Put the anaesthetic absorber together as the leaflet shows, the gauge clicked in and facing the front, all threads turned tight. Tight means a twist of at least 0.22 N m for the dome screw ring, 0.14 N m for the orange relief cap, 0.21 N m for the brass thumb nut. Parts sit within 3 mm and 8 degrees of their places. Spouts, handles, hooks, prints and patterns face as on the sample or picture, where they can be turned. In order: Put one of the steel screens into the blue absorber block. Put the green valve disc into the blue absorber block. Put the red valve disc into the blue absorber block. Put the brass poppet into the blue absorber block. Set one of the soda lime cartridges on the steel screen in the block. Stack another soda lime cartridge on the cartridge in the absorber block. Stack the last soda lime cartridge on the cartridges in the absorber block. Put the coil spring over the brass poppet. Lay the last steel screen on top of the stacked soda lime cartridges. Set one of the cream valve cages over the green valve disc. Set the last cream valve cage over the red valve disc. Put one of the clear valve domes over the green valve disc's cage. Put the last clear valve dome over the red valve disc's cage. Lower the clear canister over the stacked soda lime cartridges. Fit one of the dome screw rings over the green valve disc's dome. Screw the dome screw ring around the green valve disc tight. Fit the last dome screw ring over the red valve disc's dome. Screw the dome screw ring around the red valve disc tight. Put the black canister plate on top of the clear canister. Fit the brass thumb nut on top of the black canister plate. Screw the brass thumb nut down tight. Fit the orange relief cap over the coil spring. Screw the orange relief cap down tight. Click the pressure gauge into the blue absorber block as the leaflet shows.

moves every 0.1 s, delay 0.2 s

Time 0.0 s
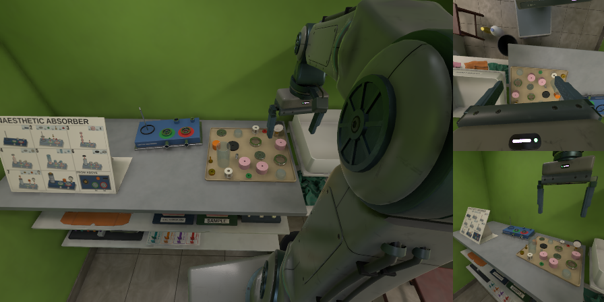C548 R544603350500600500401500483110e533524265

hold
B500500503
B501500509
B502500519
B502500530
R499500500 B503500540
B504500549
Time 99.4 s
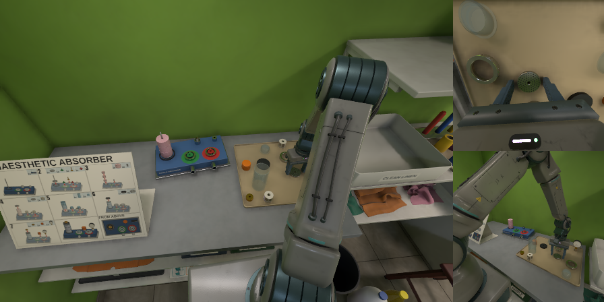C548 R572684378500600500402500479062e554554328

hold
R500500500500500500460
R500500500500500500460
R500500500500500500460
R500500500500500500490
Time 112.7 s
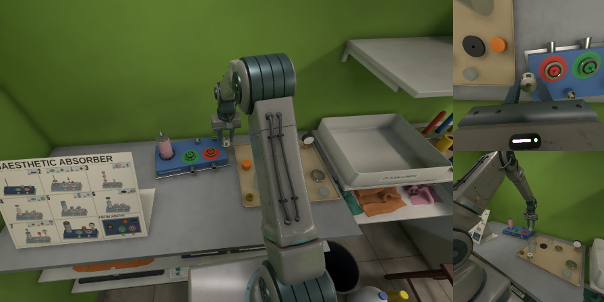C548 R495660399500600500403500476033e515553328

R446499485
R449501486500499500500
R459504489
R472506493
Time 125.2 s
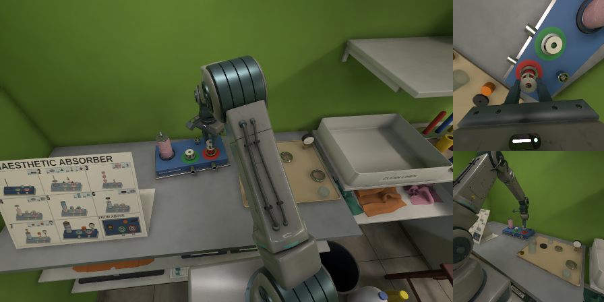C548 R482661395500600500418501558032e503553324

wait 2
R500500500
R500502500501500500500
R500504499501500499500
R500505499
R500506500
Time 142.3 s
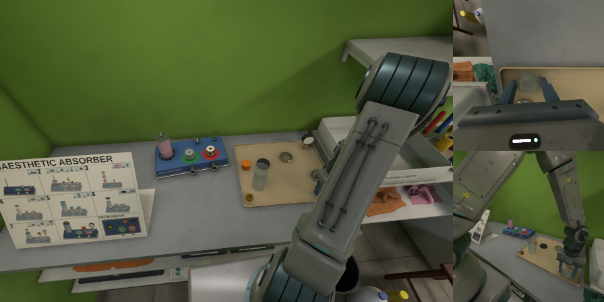C548 R594682353500600500402500479051e566548316

R500500500500500500460
R500500500500500500461
hold
R500498500
R498491501
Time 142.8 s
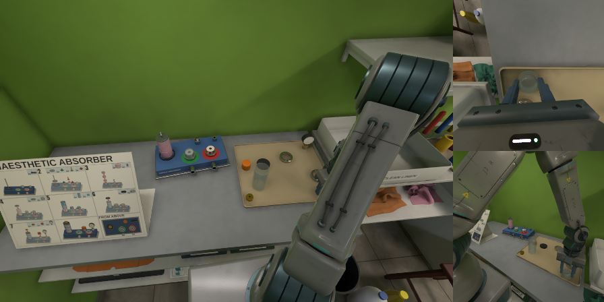C548 R594682353500600500402500479039e566548316

R495482502
R484473506
R472467510
R461467515
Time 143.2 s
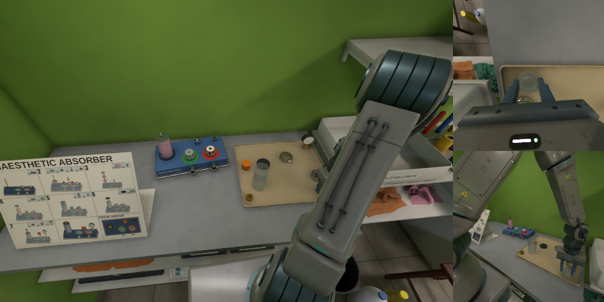C548 R593679354500600501402500479039e564546314

R457469517499499500500
R455472518
R454474518500499501500
R453476518
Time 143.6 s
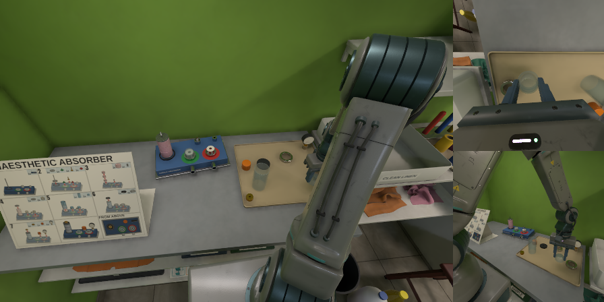C548 R579666359501600500402501478039e552539309

R453478518
R452480519
R451483519500499500500
R450486520
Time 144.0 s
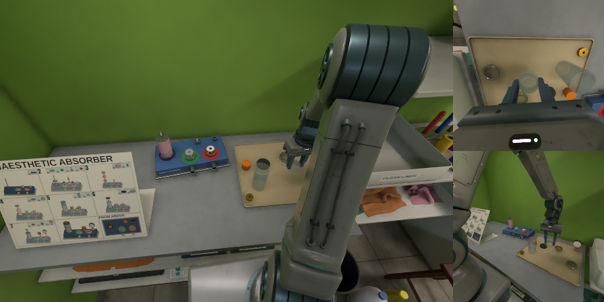C548 R560656366500600500403500478039e542535305

R449490520
R448494521
R448497521500499501500
R448501520
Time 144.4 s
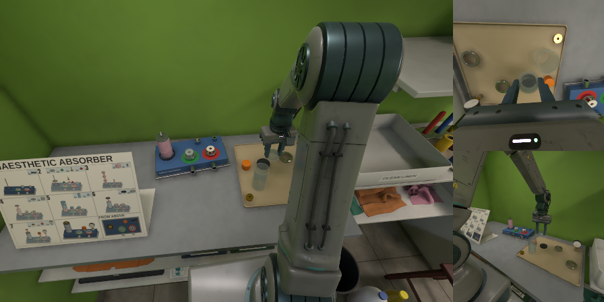C548 R540650373500600500403500477039e535535306

R449504520500499500500
R449508520500499500500
R449511520
R449513520
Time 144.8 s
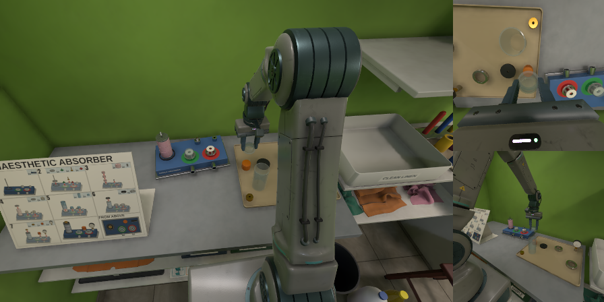C548 R518650381500600500403500476039e527538311

R450514520
R452515519500499500500
R456516518
R466515513
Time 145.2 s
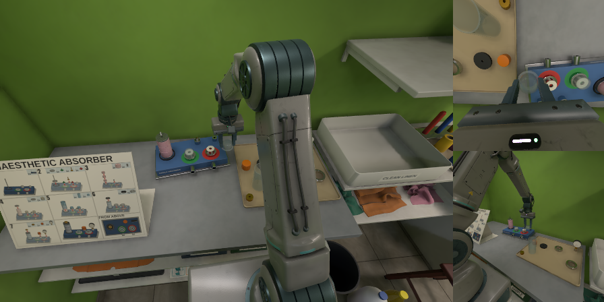C548 R497655389500600500403500475039e517545320

R478513508
R490507504
hold
hold
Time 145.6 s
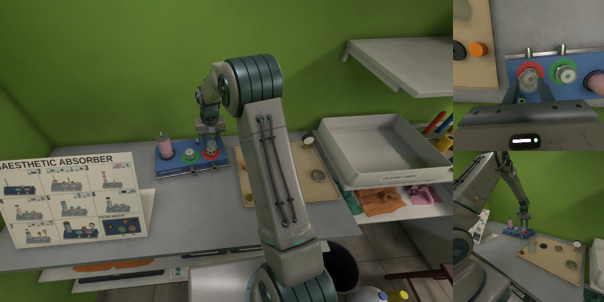C548 R483661394501600500403500475039e509553326

hold
R500500500
hold
R500502500
R500504500
R501505500500500499500
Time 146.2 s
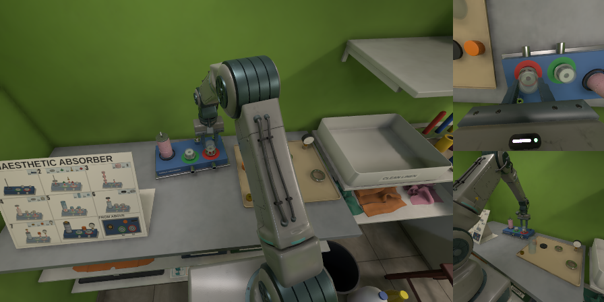C548 R482662395500600500403500475039e509554327

R500504500
R500503500
R500503500
R501503500
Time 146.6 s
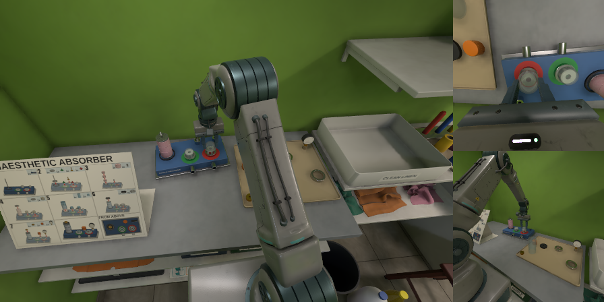C548 R482663395501600500403501474039e508555327

R500503500
R500504500
R500505500
R500506500
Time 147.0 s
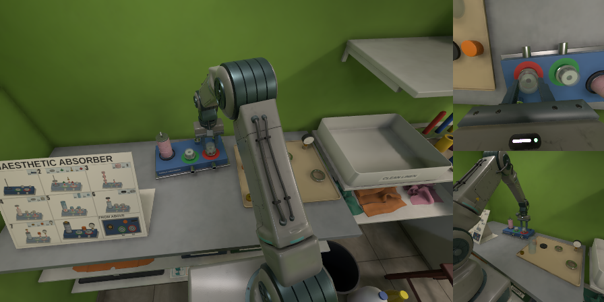C548 R482665395501600500403501474039e508555328

R500506500
R500506500
R500505500
R500503500
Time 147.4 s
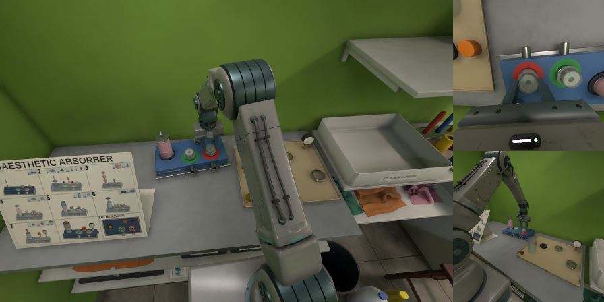C548 R482667395501600500403501474039e508556329

hold
hold
R500501500500500500530
hold
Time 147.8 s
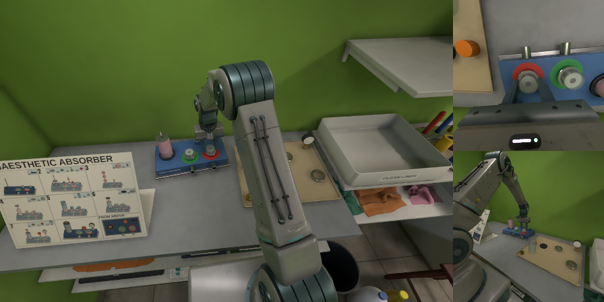C548 R482668395501600500403501474039e507557329

hold
hold
R501494499
R501485499
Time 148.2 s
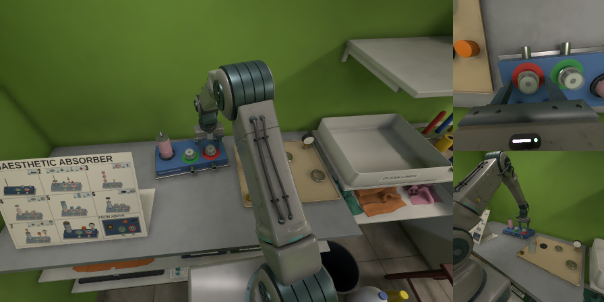C548 R482669395501600500403501474069e507557329

R508477494
R521474486
R534477477500501500500
R542482471500502501500
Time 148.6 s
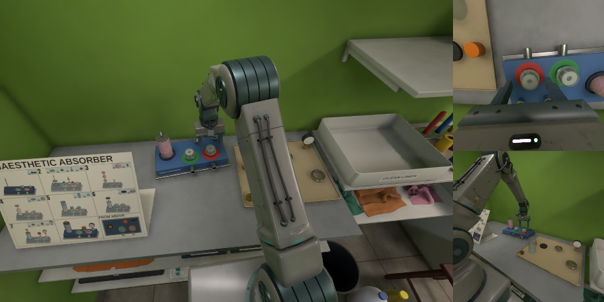C548 R484662393501600500403501474069e509554327

R546487468
R547490467500501500500
R548493467500502500500
R548494467
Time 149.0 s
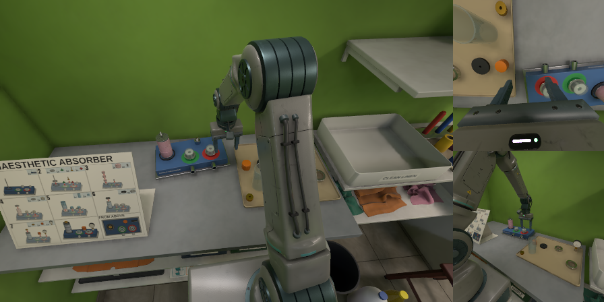C548 R501655382500600500403500476069e518543316

R547495467499502500500
R546497468
R540500472
R530504480
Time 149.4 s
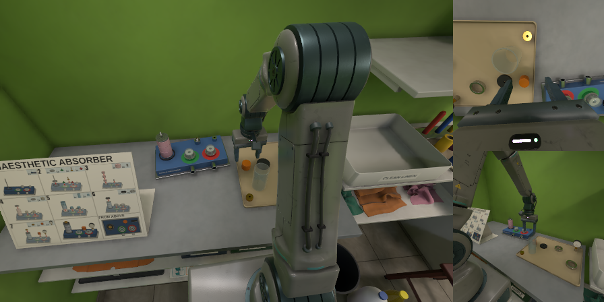C548 R521653369500600500402500479069e527535305

R518505488
R507503495
hold
hold
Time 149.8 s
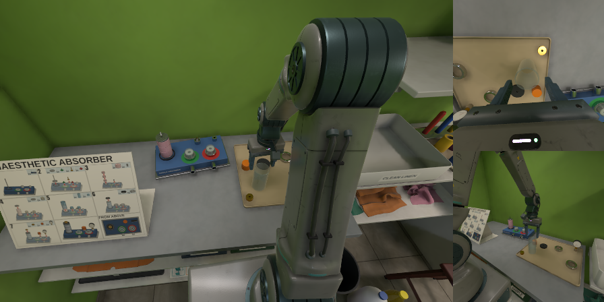C548 R532654362500600500402500479069e532532300

R500500500500501500500
R500501500
R501506501
R502513502
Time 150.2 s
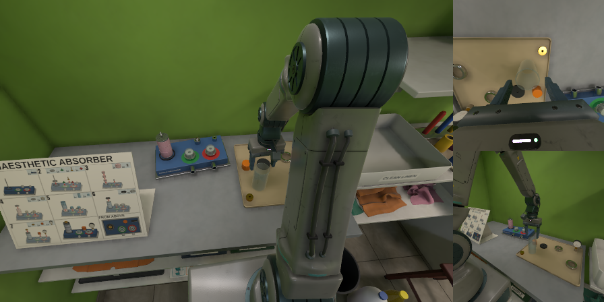C548 R532654362500600500402500480069e532532300

R502519502
R500522500
R499520499
R500517500
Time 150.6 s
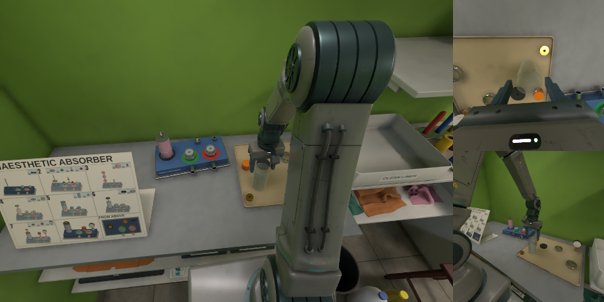C548 R532660362500600500402500480069e532534304

R500510501
hold
hold
hold
